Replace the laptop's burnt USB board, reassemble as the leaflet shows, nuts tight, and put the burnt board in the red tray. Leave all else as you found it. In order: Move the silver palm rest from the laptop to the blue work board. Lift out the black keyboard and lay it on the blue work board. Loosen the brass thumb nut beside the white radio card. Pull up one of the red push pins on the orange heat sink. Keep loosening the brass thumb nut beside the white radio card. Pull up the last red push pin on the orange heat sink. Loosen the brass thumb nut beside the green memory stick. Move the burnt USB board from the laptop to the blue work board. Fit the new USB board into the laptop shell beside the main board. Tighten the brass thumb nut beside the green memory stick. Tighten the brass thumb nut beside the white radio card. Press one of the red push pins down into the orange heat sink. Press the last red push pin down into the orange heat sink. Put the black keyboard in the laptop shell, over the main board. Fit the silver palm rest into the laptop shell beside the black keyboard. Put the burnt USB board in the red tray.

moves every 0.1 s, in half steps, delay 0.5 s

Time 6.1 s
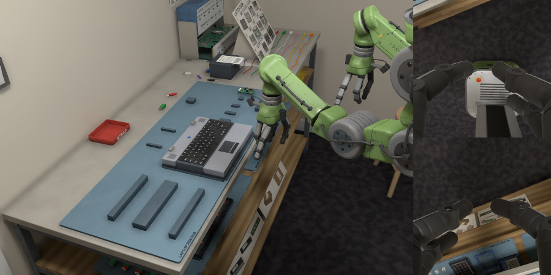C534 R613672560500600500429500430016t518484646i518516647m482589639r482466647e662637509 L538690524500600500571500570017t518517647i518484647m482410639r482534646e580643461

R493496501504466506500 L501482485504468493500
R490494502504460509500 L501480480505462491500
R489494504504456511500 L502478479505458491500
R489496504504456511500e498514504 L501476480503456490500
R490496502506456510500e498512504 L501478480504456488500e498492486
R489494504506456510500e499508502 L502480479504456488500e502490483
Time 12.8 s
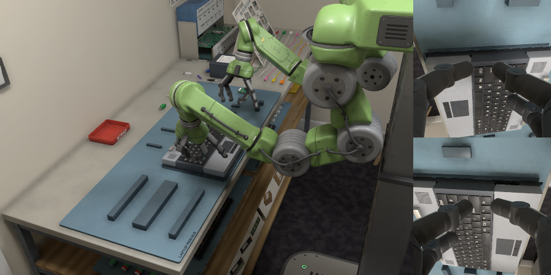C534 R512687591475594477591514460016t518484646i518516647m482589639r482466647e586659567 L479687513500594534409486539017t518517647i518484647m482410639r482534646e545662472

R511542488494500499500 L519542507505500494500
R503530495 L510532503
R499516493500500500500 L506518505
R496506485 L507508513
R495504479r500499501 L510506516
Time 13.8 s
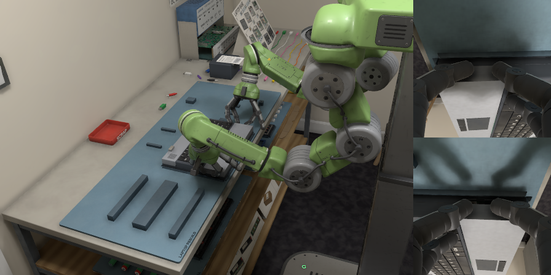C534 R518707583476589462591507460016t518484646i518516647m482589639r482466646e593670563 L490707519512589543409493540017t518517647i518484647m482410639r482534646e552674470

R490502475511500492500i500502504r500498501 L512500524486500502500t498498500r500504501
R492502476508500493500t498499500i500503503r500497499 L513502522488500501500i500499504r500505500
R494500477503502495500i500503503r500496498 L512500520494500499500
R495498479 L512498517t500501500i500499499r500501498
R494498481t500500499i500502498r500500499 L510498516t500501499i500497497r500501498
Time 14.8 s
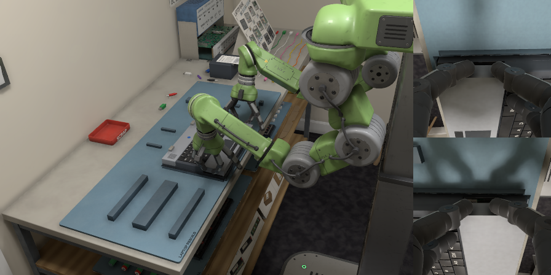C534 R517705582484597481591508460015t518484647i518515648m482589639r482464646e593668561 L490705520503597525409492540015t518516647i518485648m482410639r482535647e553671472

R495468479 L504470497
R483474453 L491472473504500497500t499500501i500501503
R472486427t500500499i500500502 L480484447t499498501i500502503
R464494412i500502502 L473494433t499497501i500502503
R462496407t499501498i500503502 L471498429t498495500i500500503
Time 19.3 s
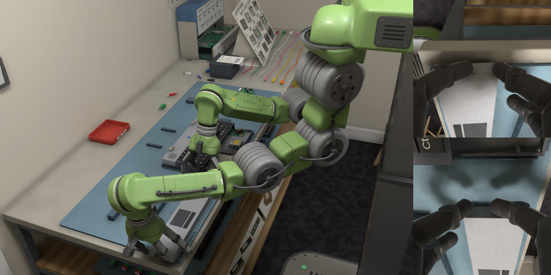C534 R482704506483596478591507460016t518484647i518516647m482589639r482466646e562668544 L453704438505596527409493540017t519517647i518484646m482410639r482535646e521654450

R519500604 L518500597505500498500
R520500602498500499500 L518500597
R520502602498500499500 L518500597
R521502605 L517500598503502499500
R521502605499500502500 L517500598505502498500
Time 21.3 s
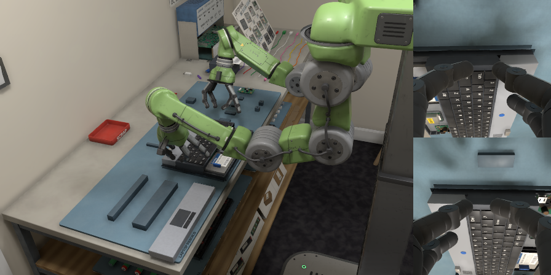C534 R498696598479593469591507460016t518484647i518516647m482589639r482466646e572663577 L466696525508593535409493540017t519517647i518484646m482410639r482535646e529663478

R494538481e502512492 L508538515
R495542484 L506542514
R497534487 L506534510
R500524491 L504522504
R498512490500500500500 L507512508
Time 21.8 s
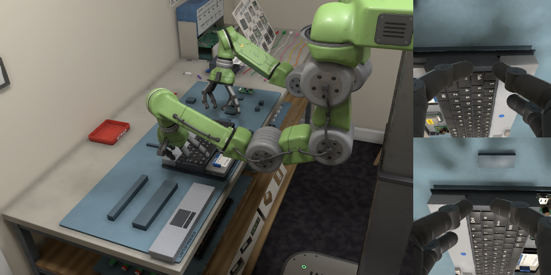C534 R497697597479593470591507460016t518484647i518516647m482589639r482466646e572664577 L466697525508593535409493540017t519517647i518484646m482410639r482535646e530663478

R495504484 L509504513
R494502481r500499501 L510504516501500498500r500500501
R494502481i500501500r500499502 L511502519501500498500
R493502479501500498500 L513502522498500499500t500499500i500501501r500500502
R494500477504500496500t500499500r500497503 L515500523493500501500t499499500r500500503
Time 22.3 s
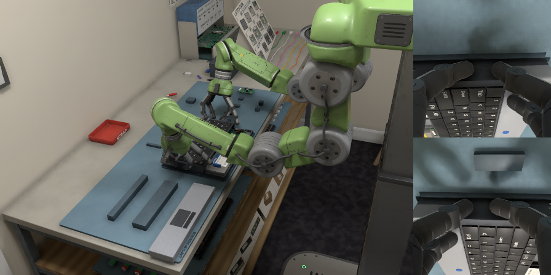C534 R495707594480593470591507460016t518484647i518516647m482589639r482466646e573667574 L467707529508593535409493540017t519517647i518484646m482410639r482535646e531668479

R492500476510500494500t499498500i500501502r500496502 L515498523488500501500i500502502r500501503
R492498476512500490500 L514498525486500502500i500502503
R494500477511502492500i500501503r500494501 L513500522487500503500r500502500
R494500477507502495500t499498501i500502503r500494500 L513500522490500502500
R495498479502500496500t500500501i500501500r500499499 L512500520496498500500
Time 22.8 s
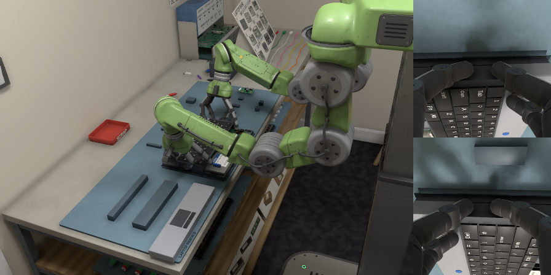C534 R495707592480594473591508460016t519484647i518516646m482589639r482467647e572668573 L467707530506594533409492539017t519516647i518483646m482410639r482534646e532668480

R494496481t500501501i500503499r500498498 L512498517t500501500i500499497r500501499
Rt500502500i500504498r500500497 L511496514504500496500i500496497r500502498
Rt499501500i500504498r500500499 Li500493498
Ri500503499 L512496515i500495497
Rt498498500i500501501 Lt499501500i500497499r500500501
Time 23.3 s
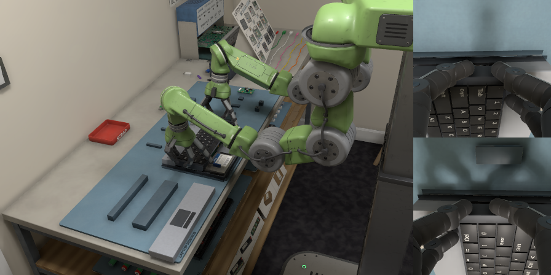C534 R494706592486598488591508460016t518483646i518515647m482589639r482466648e571666570 L468706531499598519409492540016t518516647i518484649m482410639r482534648e532666483

R498494481 L513494513504500497500t498502500i500500501
R499480484 L511478510
R496464482 L505464503
R483466458 L493466479
R469476433t500498501i500498502r500501501 L478476451t500500501i500503502
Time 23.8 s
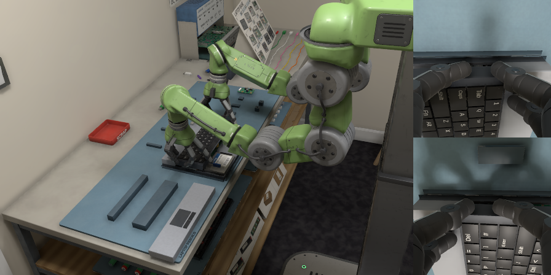C534 R494706592487599489592508461017t519486646i518518645m482589639r482465645e571666570 L467706531499599517409492540018t519515646i518481645m482410639r482535646e532666484

R460486415t500497501i500497502 L468488435t499500502i500506503
R457492409t499497501i500497503 L465494428i500508502
R456496406497500501500 L465496428
R456496406i500501501 L465498428t499498500i500503499
R457496407t499502499i500504499 L466498429t498496498i500500497
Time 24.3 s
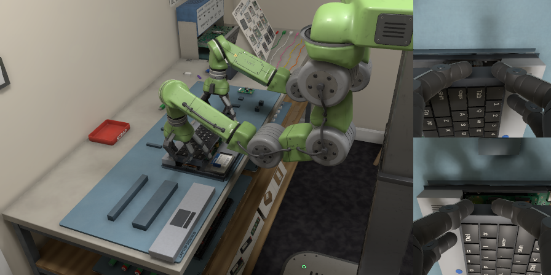C534 R493701589487598488591507460017t519485646i518517646m482589639r482465646e569663570 L466700528500598517409493540018t519516646i518482645m482410639r482535647e532663483

R459496408 L466498429
R457494407 L466498429
R457494409 L465498428
R458494409 L464498430t500500499i500500499
R458494409 L464498430t500501499
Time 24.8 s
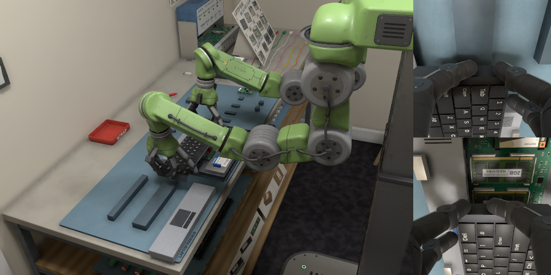C534 R482700569487599489592507460015t518482647i518513648m482589639r482466647e562663564 L455699507500598518409493540015t519518648i518487649m482410639r482535647e527660477

R458494409 L465498431
R458494409 L465496431
R458494409 L465496431t499501501i500500501
R458492409 L464498430t498501502i500500502
R460494410 L465500431
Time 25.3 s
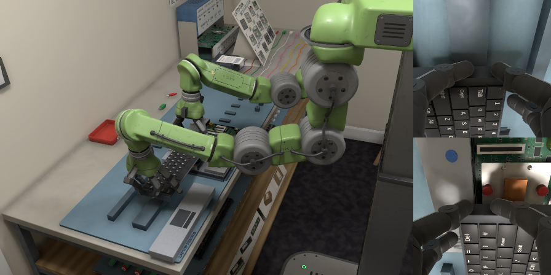C534 R470700547488599488592507460016t518484646i518516647m482589639r482466647e552661556 L444699485500598518409493540016t519516647i518484647m482410639r482535647e519657470

R464498417 L469504437
R474512440 L480518461t500499499i500499499
R487526464 L492532485
R498534481 L504540502t499499498i500498498
R501530489 L507536508
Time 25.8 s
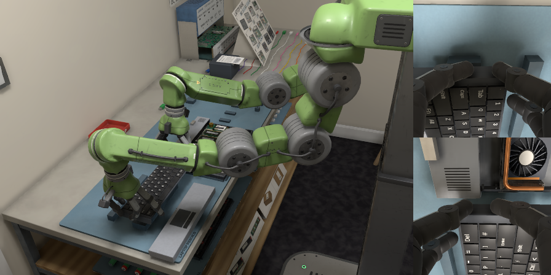C534 R459700525488599488592507460016t518484646i518516646m482589639r482466647e541654546 L433699464501598518409493540017t519516646i518484646m482410639r482535647e508651461

R502522492 L508528511
R501512494 L508520511t499502501i500501501
R502506496 L505512507
R504504502 L504508502
R507504508t500499501i500500501 L500506496
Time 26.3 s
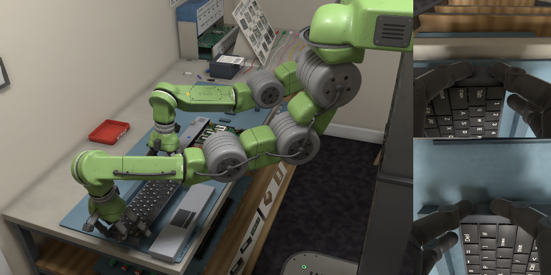C534 R453706513488599488592507460016t518484646i518516646m482589639r482466647e536651540 L426706452501598518409493540017t519515646i518483646m482410639r482535647e502650455

R507502513 L497504492t500500501i500500501
R506498510 L499498493t501499501
hold
R504496502
Rt500501500
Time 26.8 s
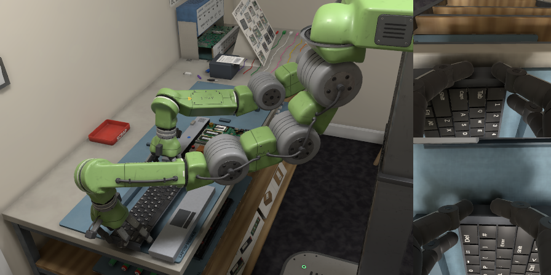C534 R453710513487598488591507460016t518484646i518516646m482589639r482466647e536652541 L426710452500598518409493540017t518516646i518484646m482410639r482535647e502652455

hold
R504496502t500485499i500519498m500481508r500494496 L502494501t500516499i500481498m500519508r500506496
R507484508t500480492i500519488m500476508r500499488 L501482498t500520492i500481488m500525508r500500488
R509468513t500486486i500513483m500476506r500503484 L502468496t500514486i500487484m500525506r500496484
R512450515t500497485i500503486m500497502r500507488 L506448501t500504485i500497486m500502502r500493488
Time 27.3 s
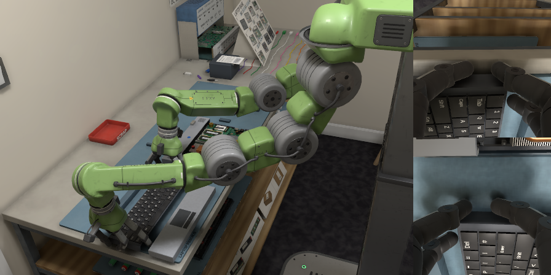C534 R454711515487598487592507460017t518483647i518516647m482589639r482466647e538654542 L426711450501598519409493540016t519516647i518484647m482410639r482535647e501651454

R515436519t500504490i500495493r500509494 L512434511t500496491i500505493r500491494
R526440533501502498500t500504496i500491498r500510498 L522438531500502500500i500509498r500490498
R531452545499508497500i500488500r500512500 L528450546500506500500i500512500r500488500
R526474538500518496500t500502500i500489500r500511500 L527472545497516501500t500498500i500505500r500495500
R518492527501526494500t500502500i500495500r500505500 L522492540497526501500t500498500i500505500r500495500
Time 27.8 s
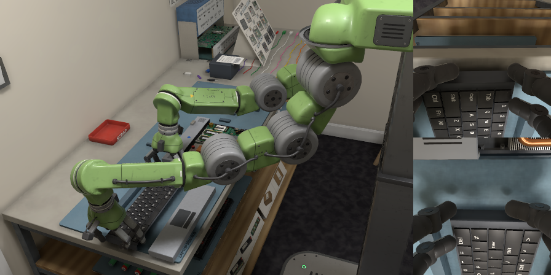C534 R455708516487598487591507460047t518467640i518530637m482569646r482466636e538654542 L425708450501598519409493540047t519532640i518469637m482432646r482534637e501650454

R520502528502530492500t500503500i500496500r500504500 L527504549497532501500t500497500i500503500
R524506537502532492500t500503500 L534504562497532501500t500497500
R531506545501532494500t500503500 L540504572497532501500t500497500
R534504548501532494500t500503500 L541502574498532504500
R534504548501532494500t500504500 L539502573498532504500
